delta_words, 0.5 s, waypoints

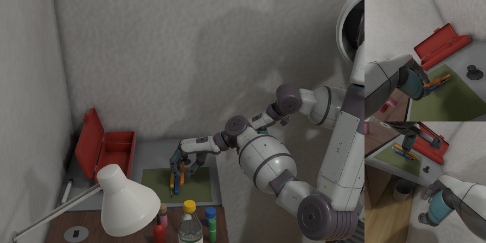R 217 1009 1628, 0 100 0, -97 0 26, 46, tips 21 25 153, 30 92 154, 6 91 154. L -35 986 1489, -39 92 -1, 92 39 -1, 9, tips 22 -40 153, 30 -68 155, 6 -70 154. Base. Camera 1043, -2 47 88, 100 4 0

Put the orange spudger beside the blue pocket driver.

R right 0 close 1t500500500i500500500m500500500 L right 1 down 30 tipaway 0 close 9t502489496i499508497m500503498 B500500500
